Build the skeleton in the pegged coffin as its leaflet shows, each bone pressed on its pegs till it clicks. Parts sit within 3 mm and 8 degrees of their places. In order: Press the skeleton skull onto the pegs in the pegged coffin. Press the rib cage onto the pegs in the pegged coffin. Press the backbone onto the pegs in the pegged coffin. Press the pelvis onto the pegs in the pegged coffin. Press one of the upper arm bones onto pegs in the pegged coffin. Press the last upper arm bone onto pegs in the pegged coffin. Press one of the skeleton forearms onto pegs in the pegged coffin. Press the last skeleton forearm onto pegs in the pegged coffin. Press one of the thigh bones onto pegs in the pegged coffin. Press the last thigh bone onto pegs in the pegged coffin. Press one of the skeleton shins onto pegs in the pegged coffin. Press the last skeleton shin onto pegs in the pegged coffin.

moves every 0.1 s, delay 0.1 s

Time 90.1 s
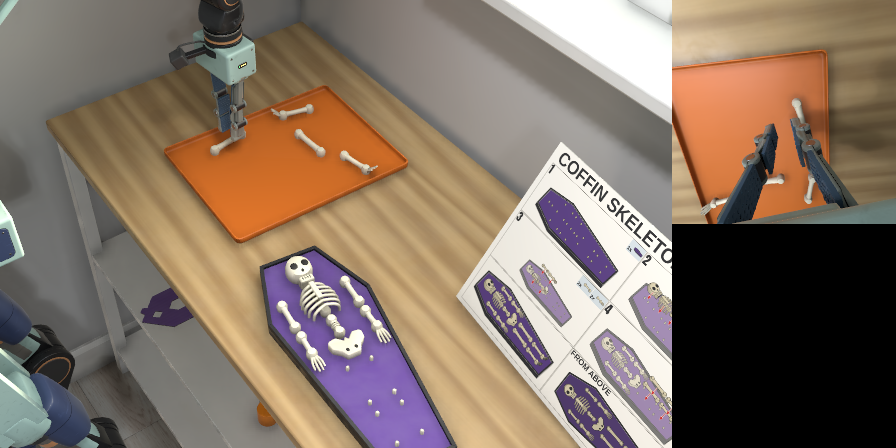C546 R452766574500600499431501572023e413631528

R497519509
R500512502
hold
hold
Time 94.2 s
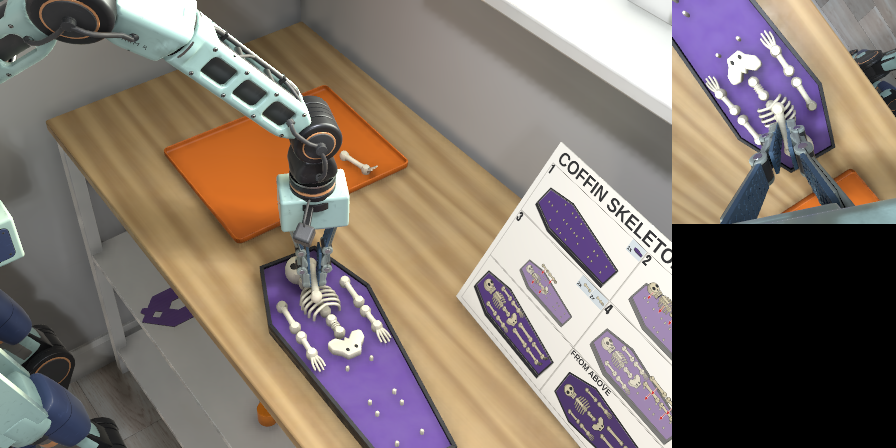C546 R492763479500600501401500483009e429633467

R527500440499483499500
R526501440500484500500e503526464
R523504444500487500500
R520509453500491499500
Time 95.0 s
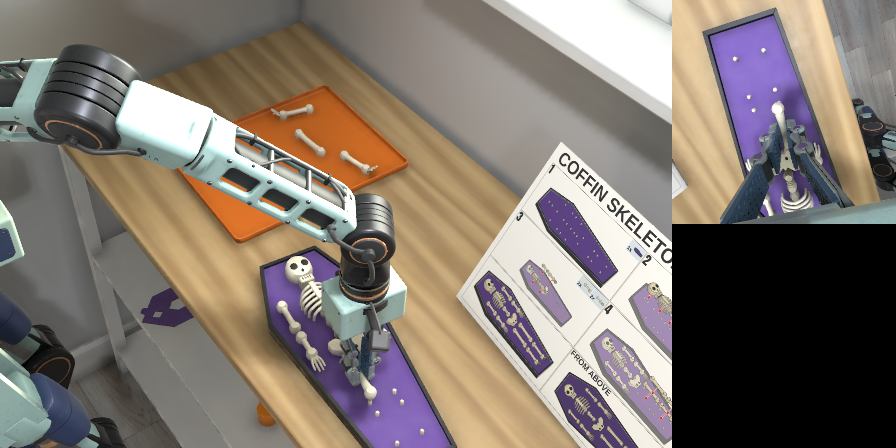C546 R508770442500600500411500454009e434654445

hold
hold
R500501499500499500500
R500502498
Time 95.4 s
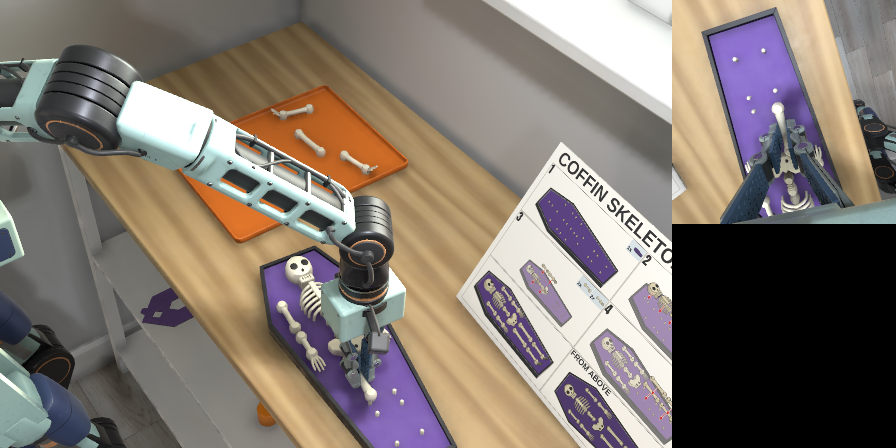C546 R508770442500600500411500453009e434653445

R499504498
R500505499
R500506500
R500506500
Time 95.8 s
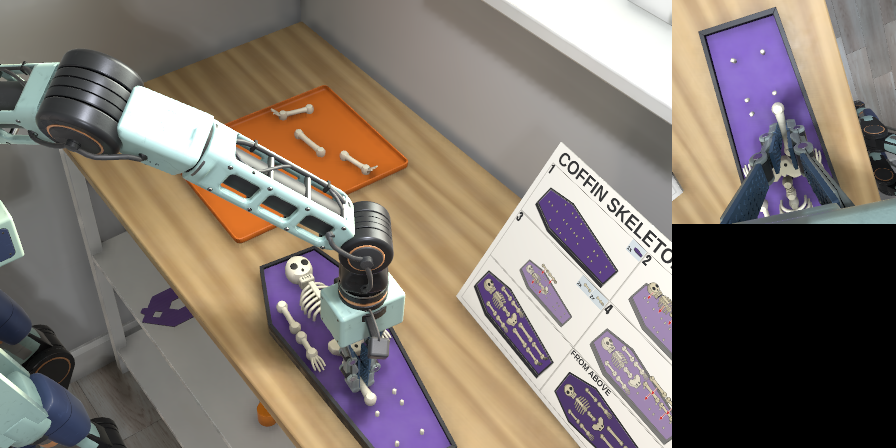C546 R508772442500600500412500453009e434654444

R500504500
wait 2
R500505500
R499509500
R499512500
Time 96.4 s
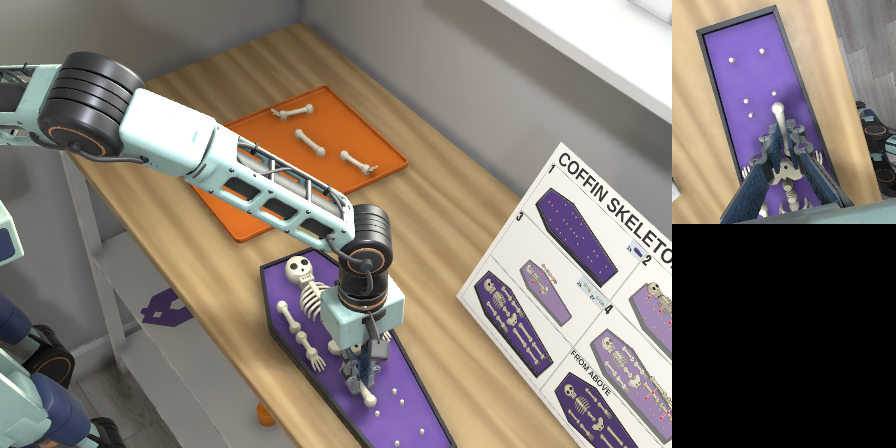C546 R508773442501600500412500453009e434655444

R499514500
hold
hold
R500507501
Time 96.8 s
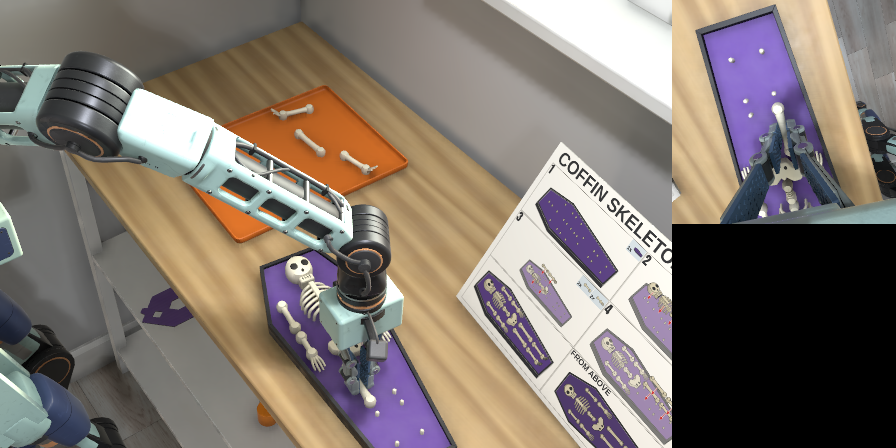C546 R508773442501600500412501453009e434656444

R500501501501500501510
R500500501501500501508
hold
R500499500
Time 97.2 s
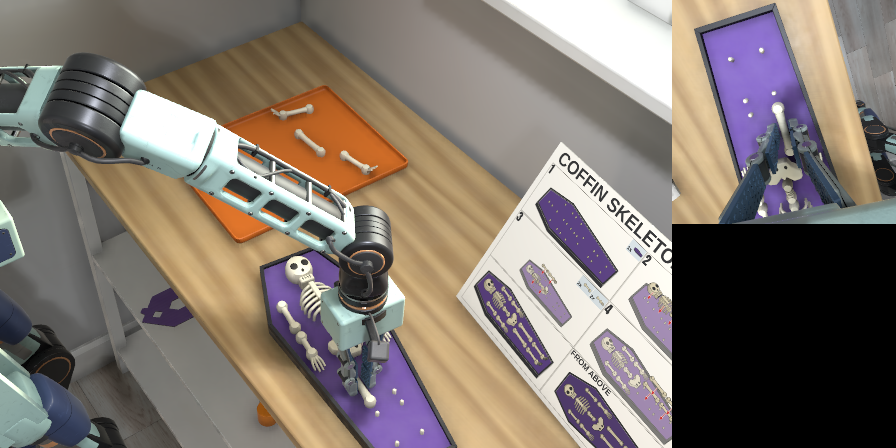C546 R508773442500600500412500453018e434656444

hold
R500499500
R500497500
R500491500
R500484502500500500506
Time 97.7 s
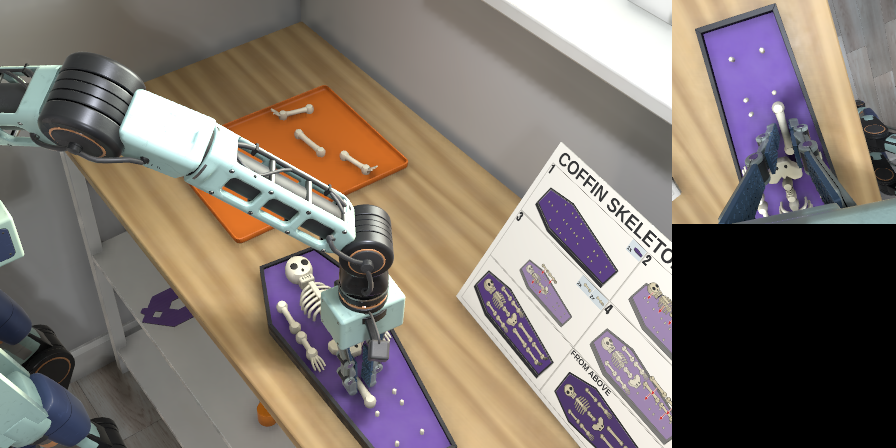C546 R508773442500600501412500453018e434655444

R498480514
R496480529500499500500
R493487545500498500500
R492494556500498500500
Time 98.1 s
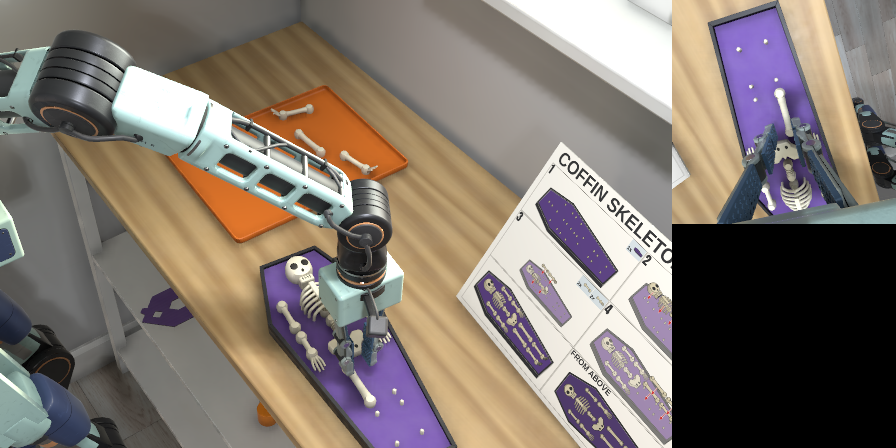C546 R507765448500600501412501452024e432649447

R490499562500498501500
R490500561500497501500
R490500563500497501500
R491500562500497500500
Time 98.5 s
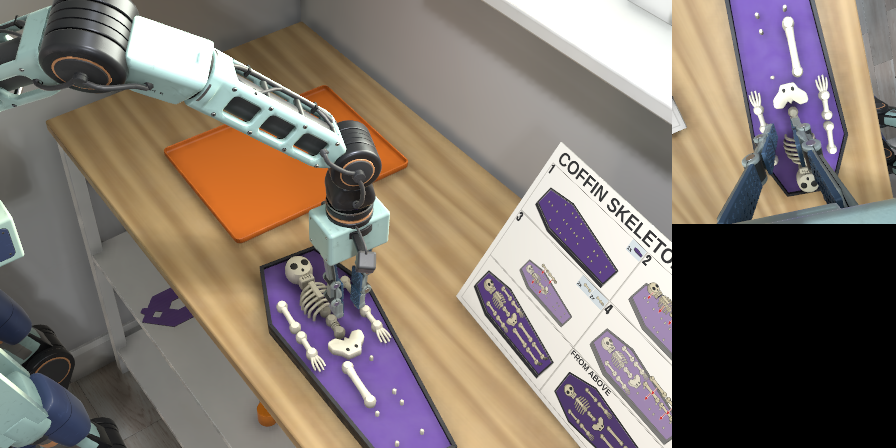C546 R502763476500600500414500449024e434641462

R491500563500497500500
R491500562501497500500
R490500561501497501500e505502528
R490500561500497500500e505503529
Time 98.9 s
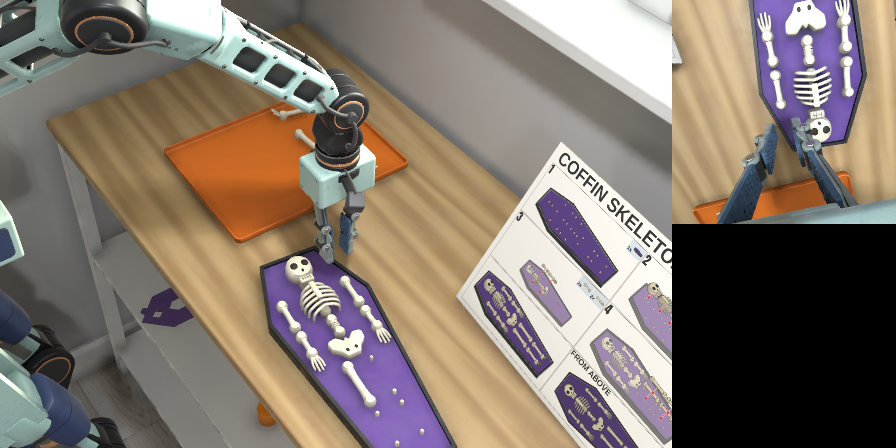C546 R499763500500600500416500446024e435640473

R491500563500497500500e504504532
R490500563
R491500560500498500500
R491500562501497500500
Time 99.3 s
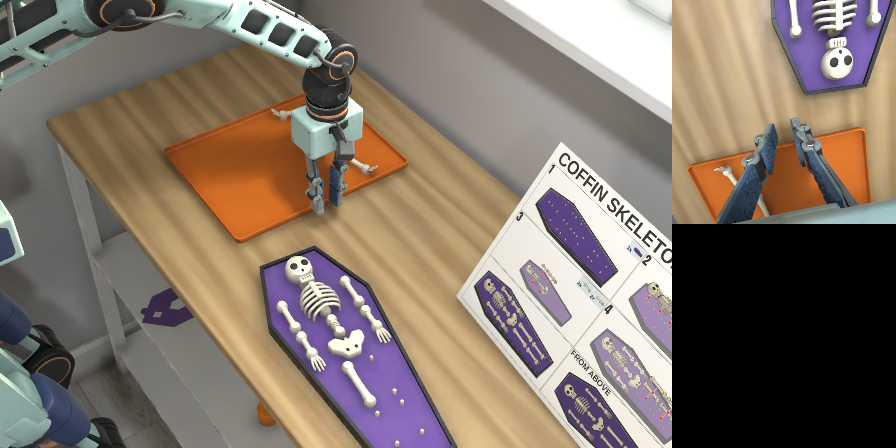C546 R495763527500600500418499443024e437642487

R491501562501497500500
R490501561500497500500
R490501562500497500500
R491502559501497500500
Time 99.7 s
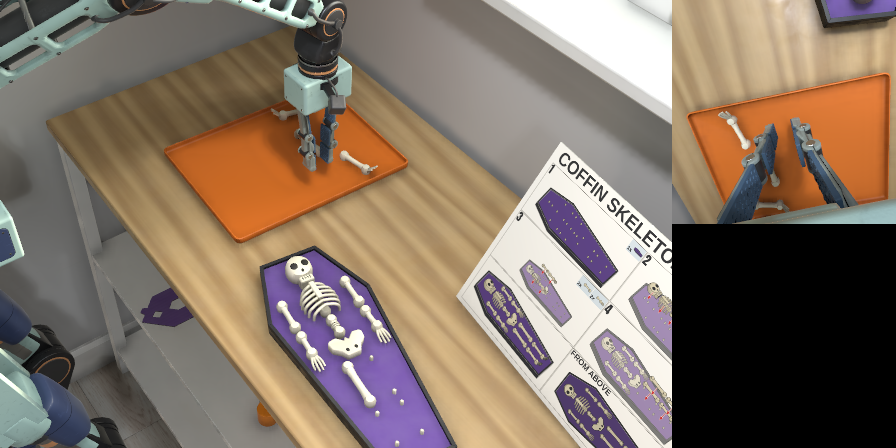C546 R490764557499600500421499438024e437649507

R492508552
R494515541
R497519525
R499520511500499499500
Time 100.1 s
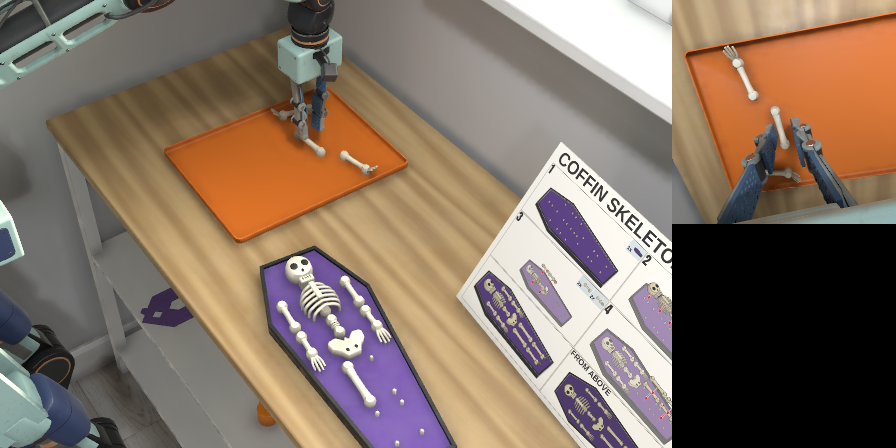C546 R487767576499600500423499437024e437657518

R500512501
hold
hold
R500500500
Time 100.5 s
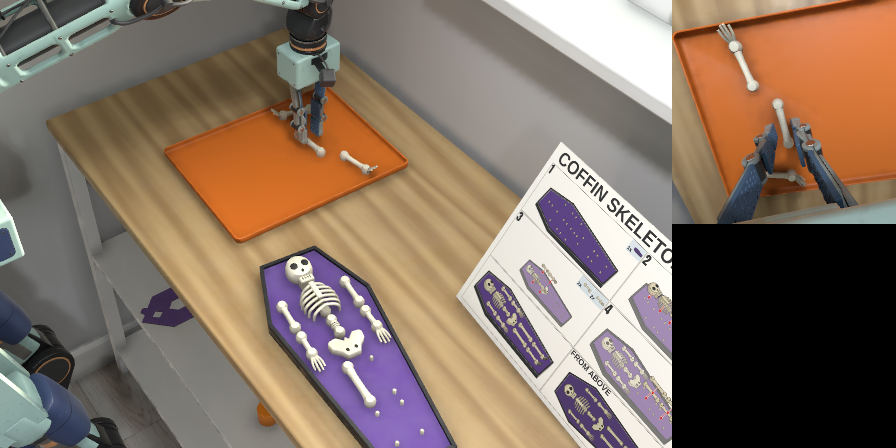C546 R487772579500600500423500436024e437661521

R500502501
R501507500500501500500
R501513499
R501512499
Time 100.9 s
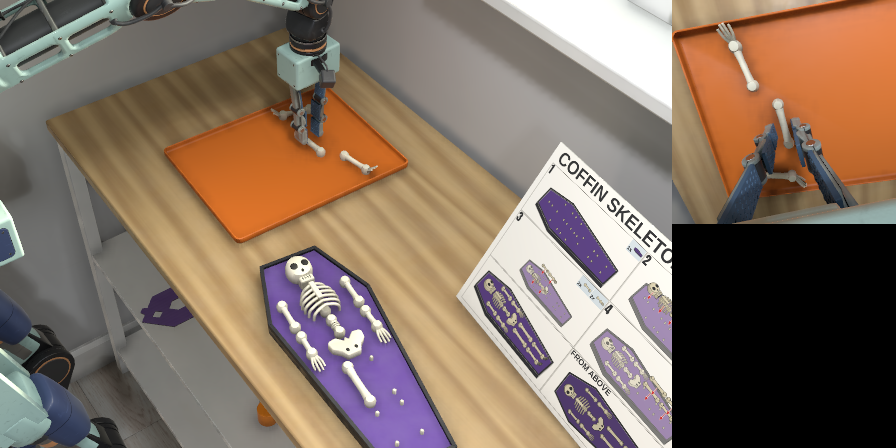C546 R487773579500600500423500437024e437661521

R501506500
R500502500
hold
hold
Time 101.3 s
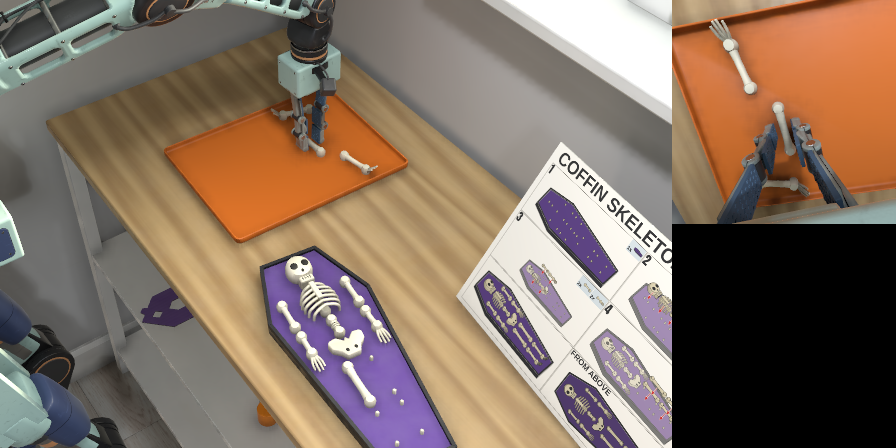C546 R487777579500600500423500437024e438664522

R500500500501500500476
hold
hold
R500500500
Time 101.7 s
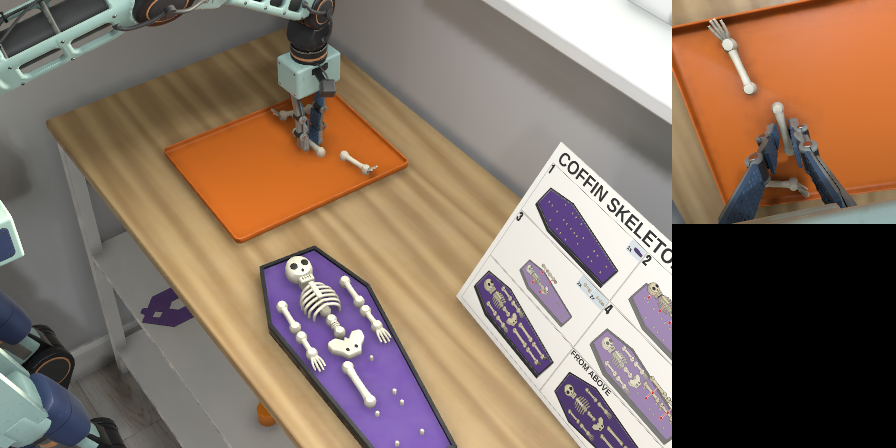C546 R487777579500600501422500437012e438663521

hold
hold
hold
hold
R500491500
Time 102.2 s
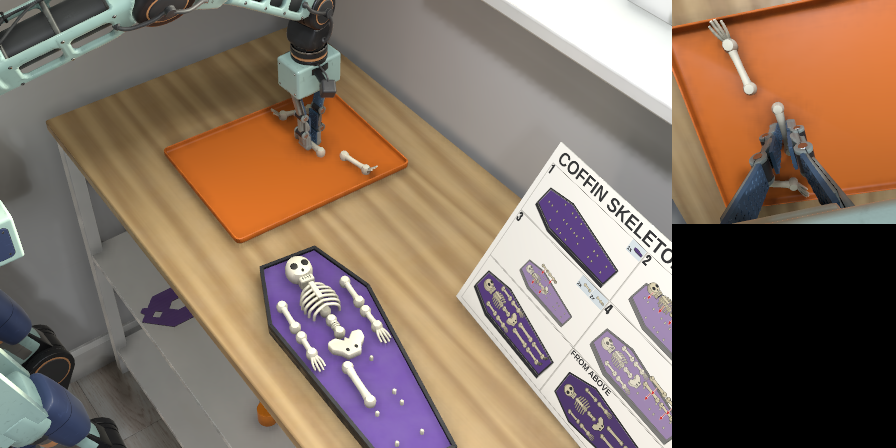C546 R487777579500600501423500437009e438663521

R501481498
R503472487
R506471473500501500500
R510478455500502500500
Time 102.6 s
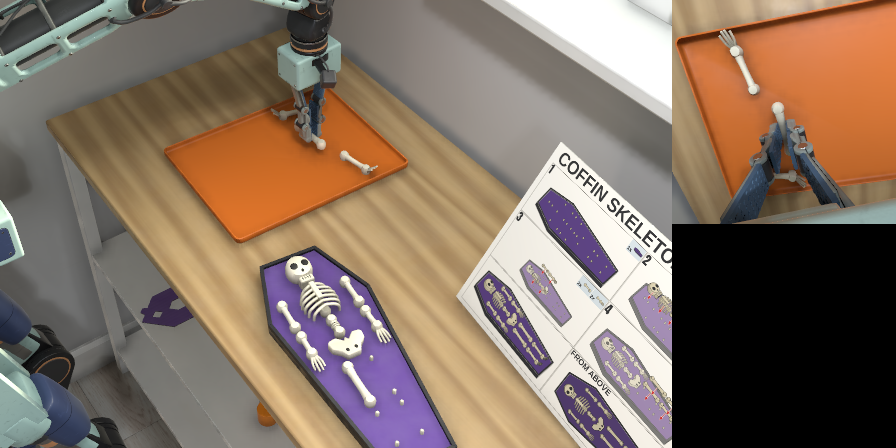C546 R488770577500600501423501437009e437658519

R513488442499502501500
R515496436499503501500
R514499435500503501500e504489458
R514500434500503500500e503491458
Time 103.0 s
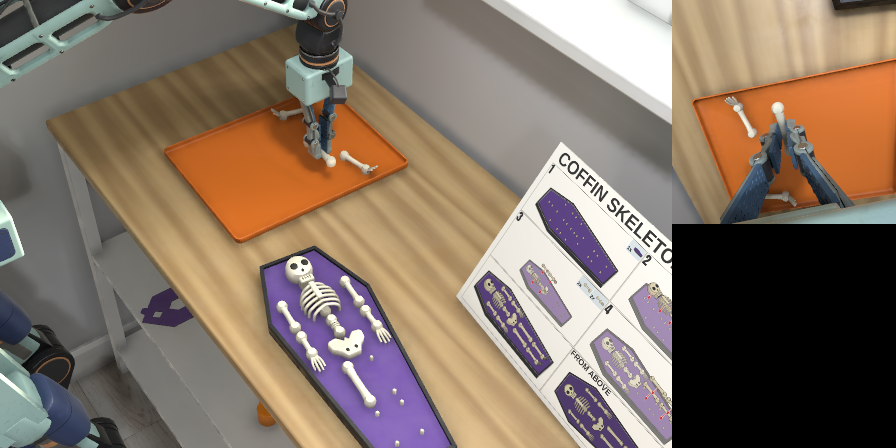C546 R494764550500600501420500440009e438646499

R515500434499503500500
R514500436499503501500
R514500434500503501500
R515500433500503500500
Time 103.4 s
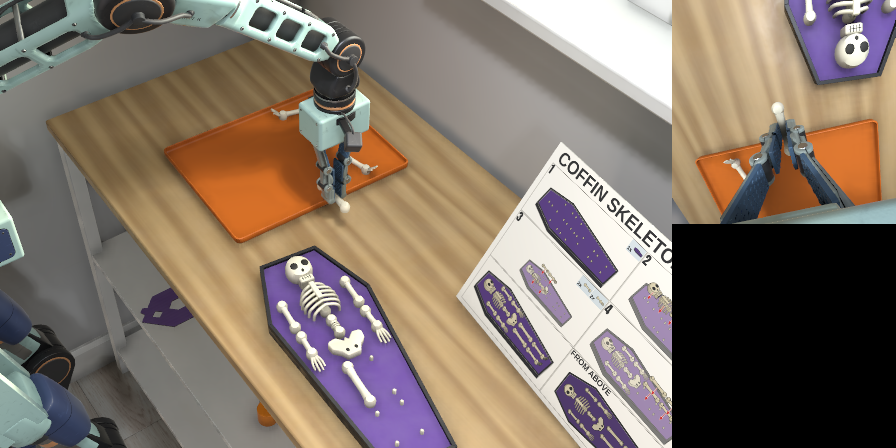C546 R500764522500600500418500443009e438644482

R515500433499503499500
R515500436499503500500
R515500436500503500500
R514500434500503500500
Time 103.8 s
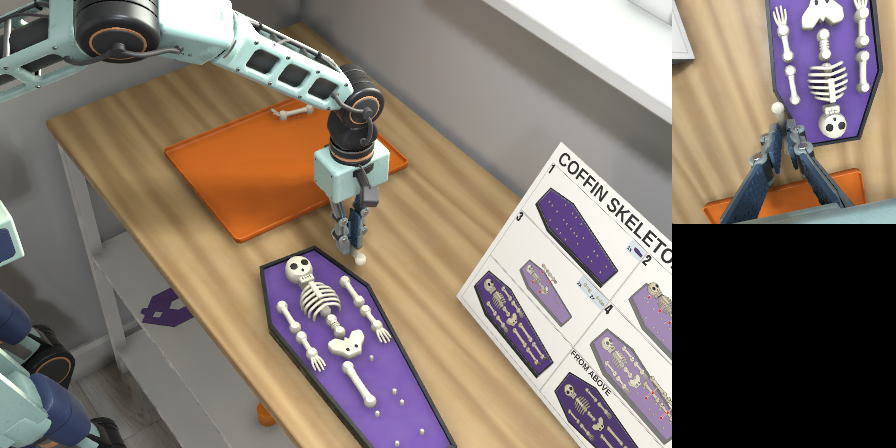C546 R505763497500600500415500447009e438645471

R514500435500503500500
R515500435499503500500
R515501436499503499500
R513505442499503499500
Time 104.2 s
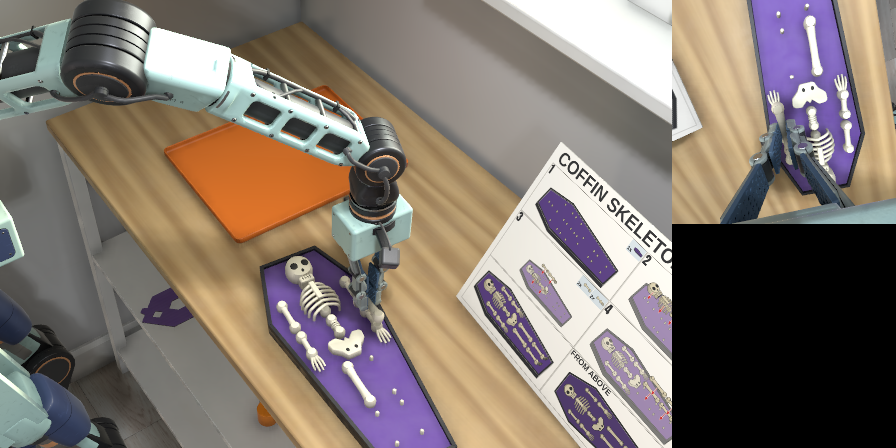C546 R512763465499600501413500451009e437651455

R510509451
R507515468
R503518484
R502512495
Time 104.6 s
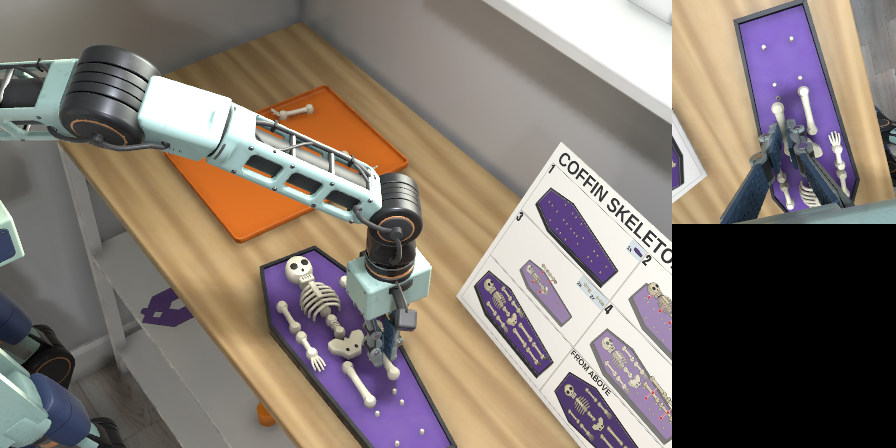C546 R516767448500600501412500453009e438658450

R501504500
R500500501
hold
hold
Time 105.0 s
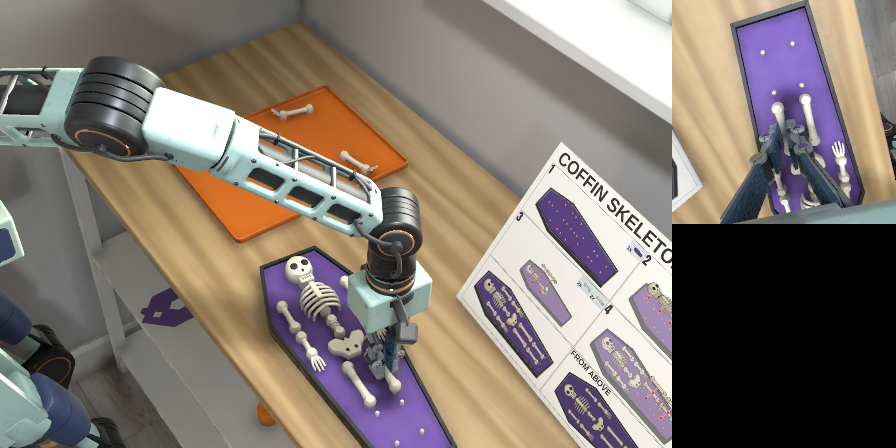C546 R516770446500600500412500453009e439660450

R500500501
R500501501501501500500
R500504501
R500506500
R500507500
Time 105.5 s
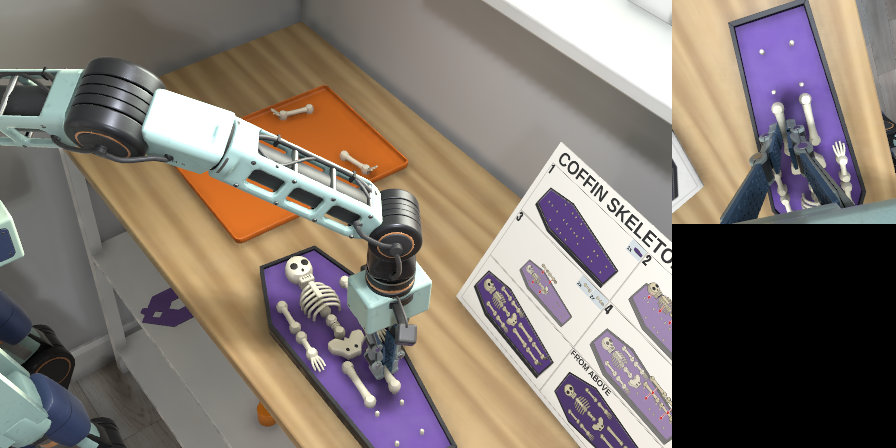C546 R516771446500600501411500454009e439661449

R500507500
R500508500
R499509500
R499512500
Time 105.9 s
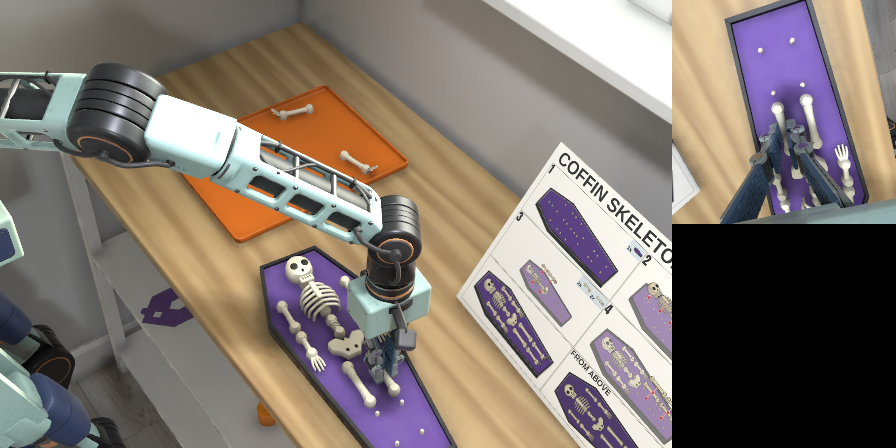C546 R516773446500600501411501454009e439662449

R499514500
R499514501
hold
hold
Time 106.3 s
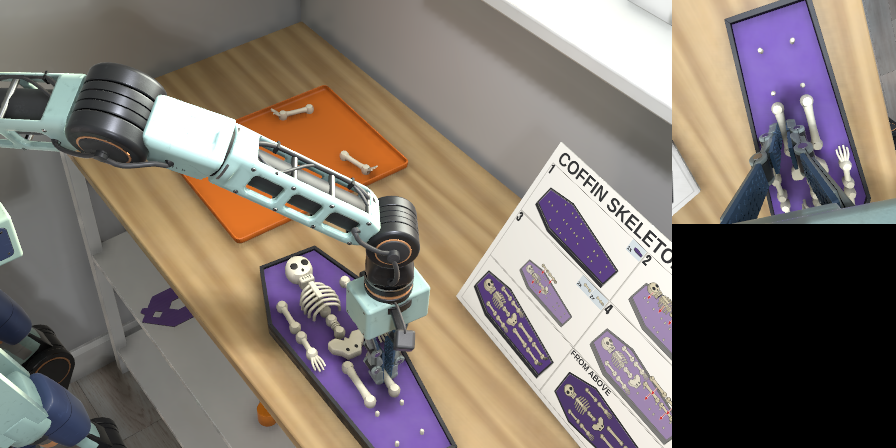C546 R516774446501600500411501454009e439663449

hold
R499506500
R500500500500500501510
R500499500500500501508
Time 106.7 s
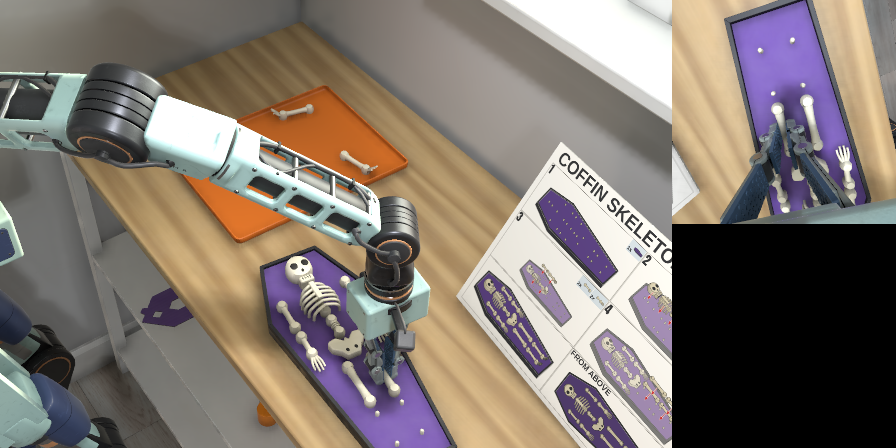C546 R516774446501600500411501454009e439662449

hold
hold
hold
R500499500
R500497500
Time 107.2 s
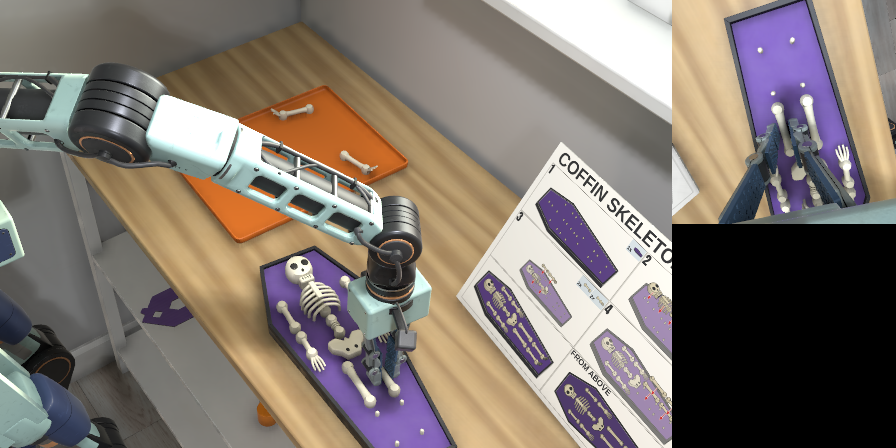C546 R516774446500600500411500454017e439662449

R500490500
R499483502500500500504
R496479515500502500500
R493479531500505500500e495477510
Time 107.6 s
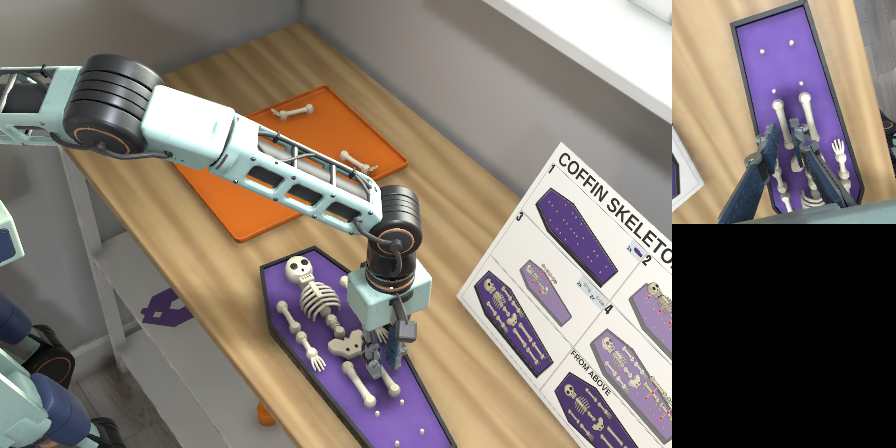C546 R516768447500600500411500454021e438659450

R490485548500511501500
R487494558500516501500
R485500563500519501500
R485500562500520501500
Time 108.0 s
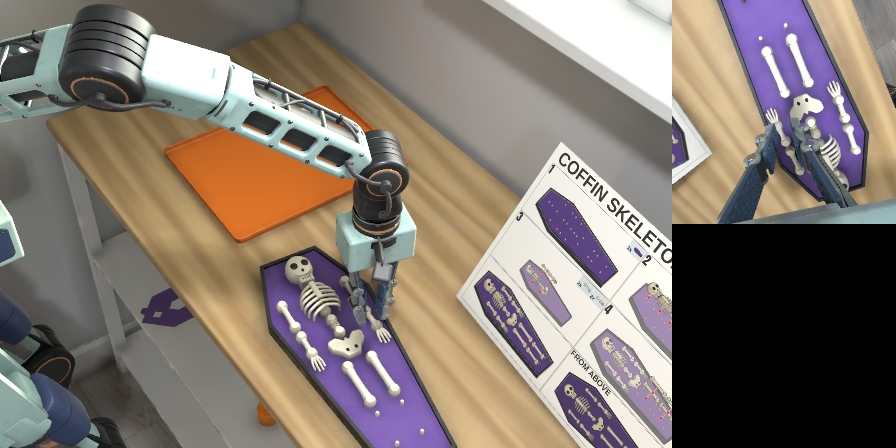C546 R511764469500600500404500471021e437649458

R485499561500521501500
R485500563500521500500
R485500564500522500500
R486500562500522501500
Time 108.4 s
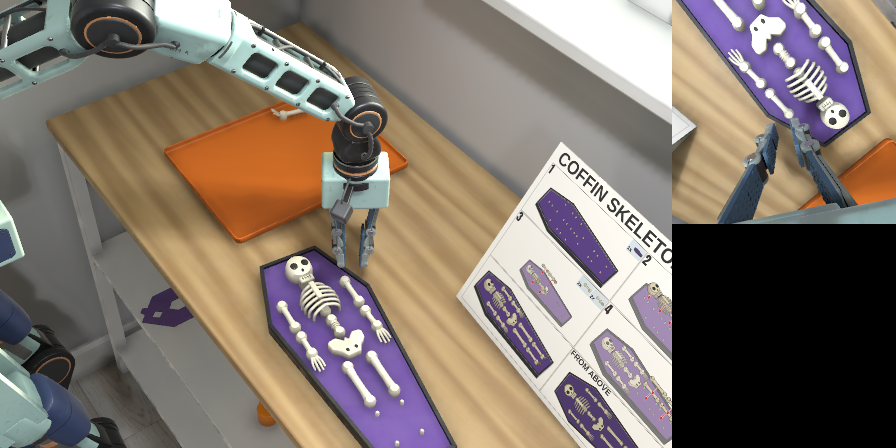C546 R504763499500600500400500506021e437642478

R485500564500522501500
R485500563500521501500
R485500564500522500500
R486500563499522500500
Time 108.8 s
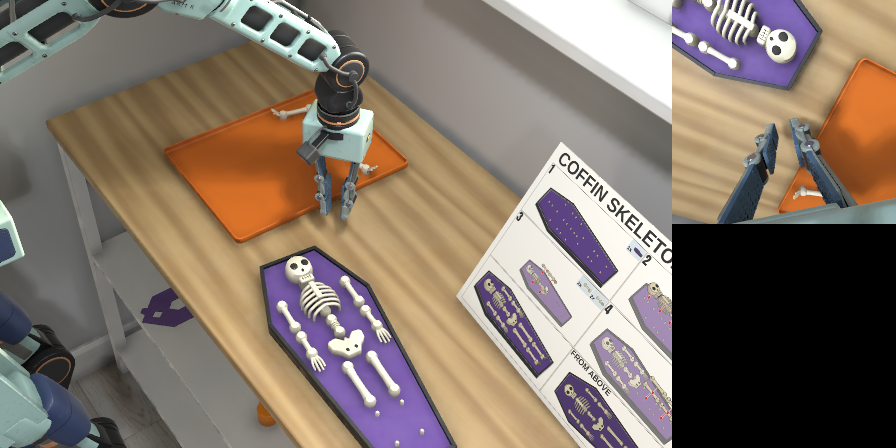C546 R499763524499600500406499534021e436641492

R486500562499521501500
R485501562500521501500
R485500563500522500500
R485500563500522500500
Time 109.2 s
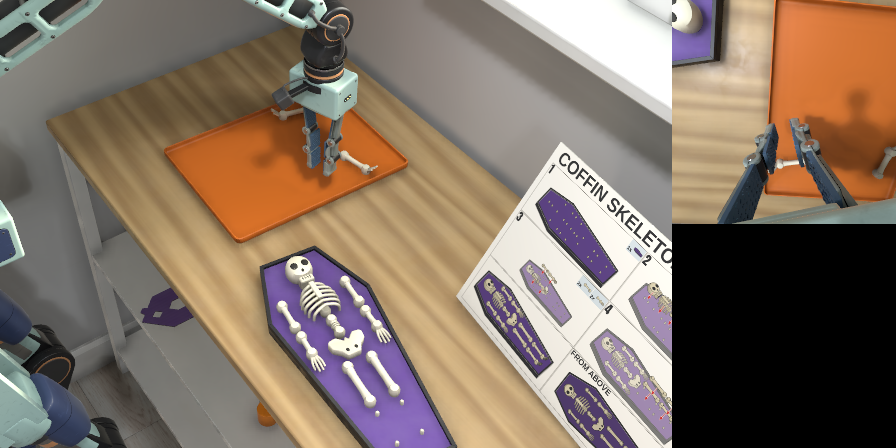C546 R492763551498600499422499563021e433644510

R486500563500521499500e492516537
R486501562500521499500
R485501562500520500500
R485502562500519500500
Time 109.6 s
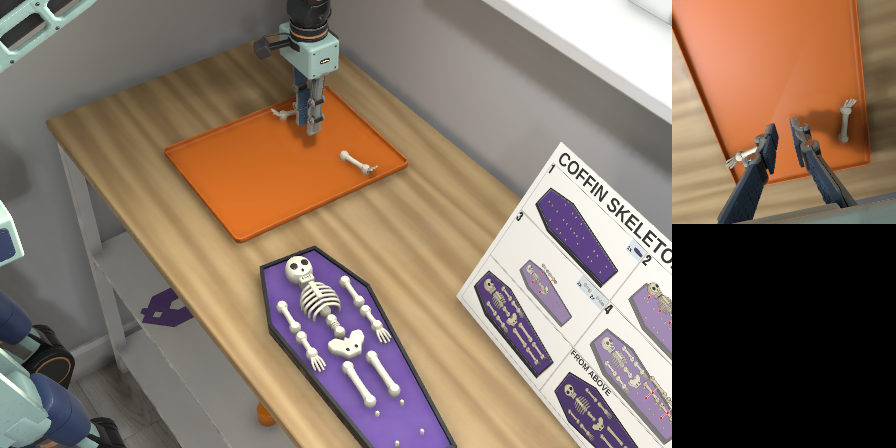C546 R486763578498600499446500584021e429650527

R488508555500515500500
R490515544500510500500
R494520526
R498520512
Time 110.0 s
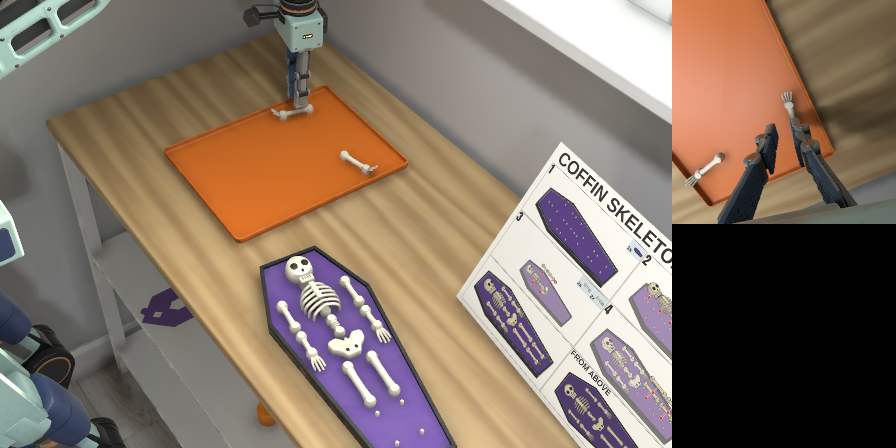C546 R481768600497600498463501593021e425666542

R501512502501501499500
hold
hold
R500500500
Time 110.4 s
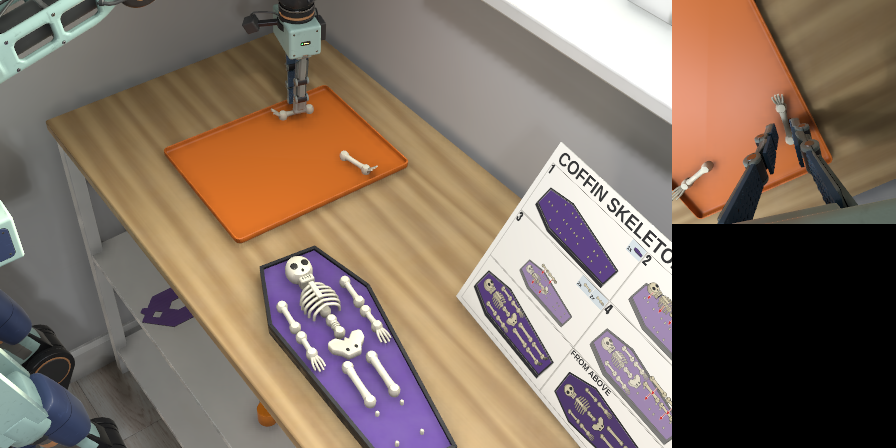C546 R481772601498600499464500593021e425671544

hold
R499502501500499501500
R498505502500498501500
R498509502
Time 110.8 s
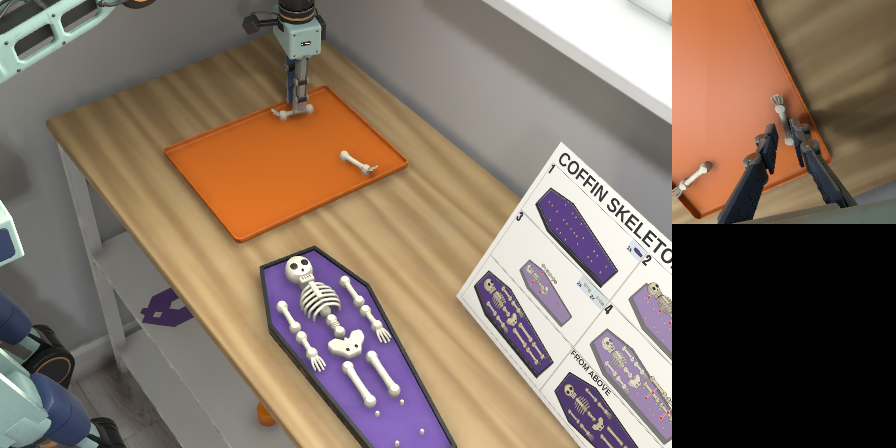C546 R481773602497600499463500593021e425671544

R498511501
R499509500
R500506500
hold
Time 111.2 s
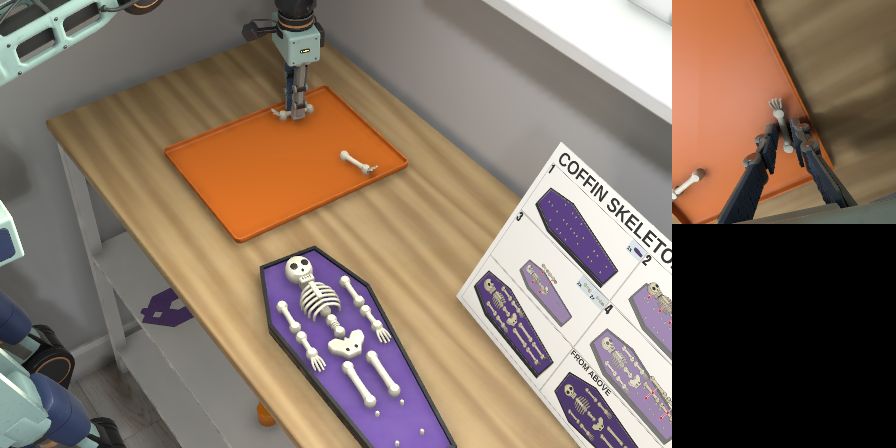C546 R480777602497600499463500593021e425674544

hold
R500500500500500500479
hold
hold
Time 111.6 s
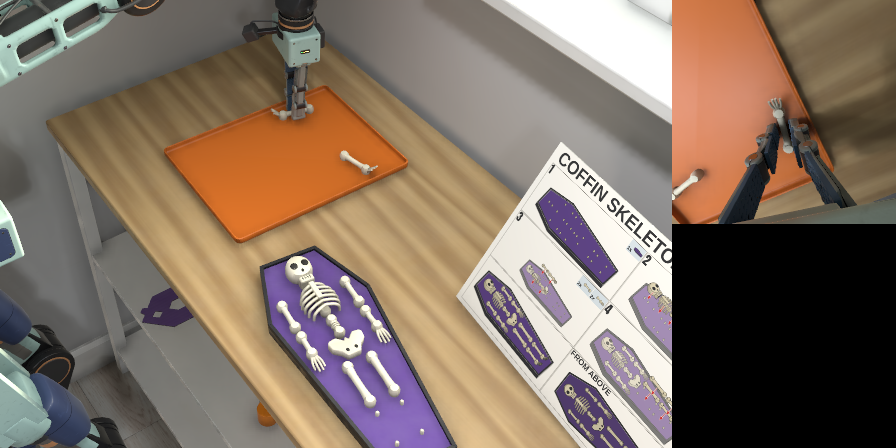C546 R480777602497600499463500593013e425675545

hold
hold
hold
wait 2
R500491500
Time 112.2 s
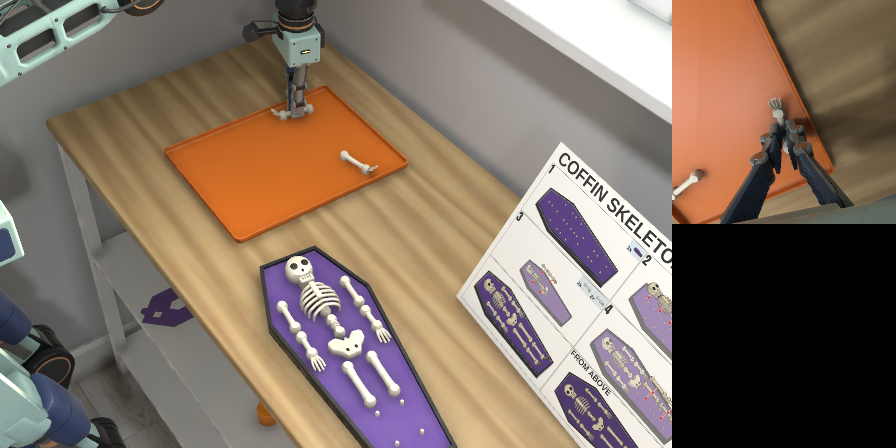C546 R480777602497600499463500593008e425675545

R501480498
R504471487500498500500
R507471472500496500500
R512477455500492500500
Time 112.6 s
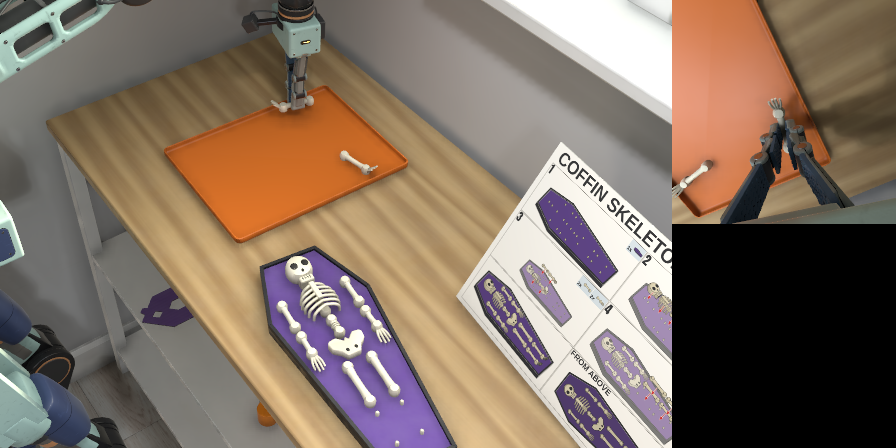C546 R481770600498600499461500592008e425668543

R515488442500487501500
R517496435500483501500
R517499435500482500500
R517499435500481500500
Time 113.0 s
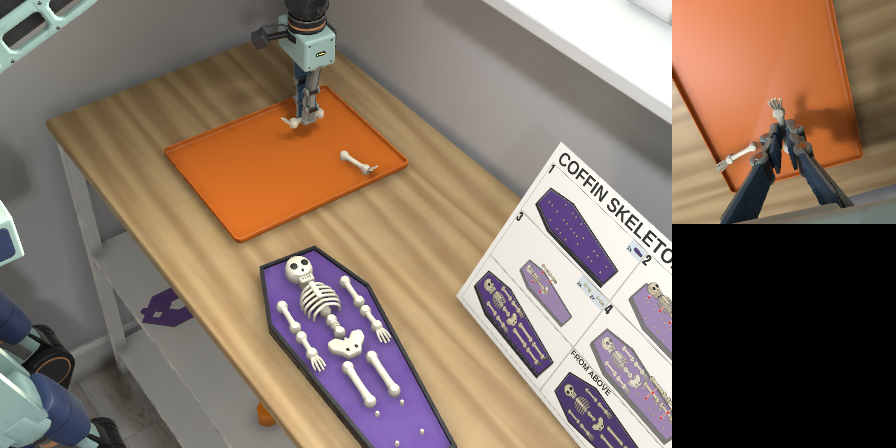C546 R487764577498600500446499584008e429652529

R517499436500480500500
R518500435499480500500
R517500436499481500500
R517500436500481500500
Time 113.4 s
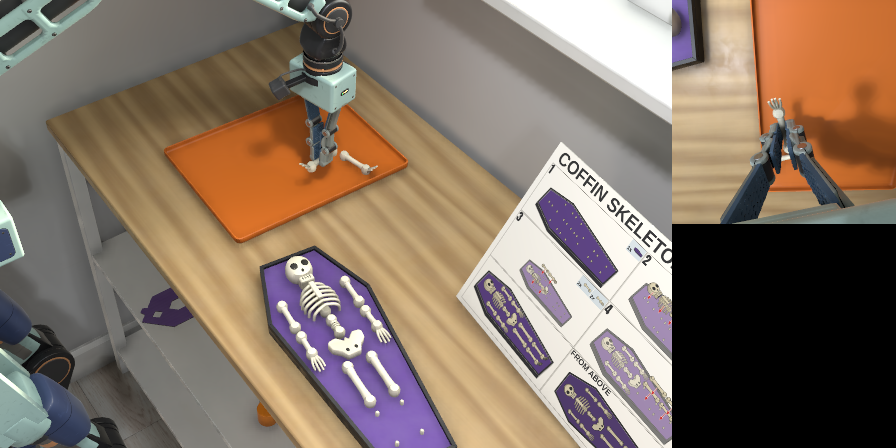C546 R494763549499600499424500565008e433644512

R516500436500481500500
R518500435499480500500
R518500435499480500500e507502456
R517500436500481500500e505504456
